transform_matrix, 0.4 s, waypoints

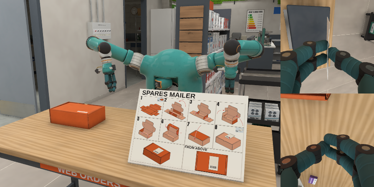R 491 -209 181, 14 23 -96, -98 -7 -16, 0, tips 0 -5 144, 12 3 146, -12 3 146. L 397 418 209, -40 0 -92, -92 2 40, 0, tips 0 8 145, 12 -6 146, -12 -5 146. Base. Camera 1729 515 501, -89 -39 -24, -40 92 -1
right matrix: 0.105 -0.985 0.138 0.491 -0.970 -0.071 0.232 -0.209 -0.219 -0.159 -0.963 0.181; gripper: 0.000; thumb: 0.000 -0.005 0.144; index: 0.012 0.003 0.146; middle: -0.012 0.003 0.146
left matrix: -0.016 -0.917 -0.398 0.397 -1.000 0.019 -0.003 0.418 0.011 0.398 -0.917 0.209; gripper: 0.000; thumb: 0.000 0.008 0.145; index: 0.012 -0.006 0.146; middle: -0.012 -0.005 0.146
base: 0.000 0.000 0.000

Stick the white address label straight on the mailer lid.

right matrix: 0.105 -0.985 0.139 0.491 -0.970 -0.071 0.232 -0.209 -0.219 -0.159 -0.963 0.181; thumb: 0.000 -0.004 0.144
left matrix: 0.194 -0.920 -0.342 0.408 -0.979 -0.205 -0.004 0.387 -0.066 0.335 -0.940 0.210; thumb: 0.000 0.002 0.142; index: 0.012 -0.001 0.144; middle: -0.012 0.000 0.144
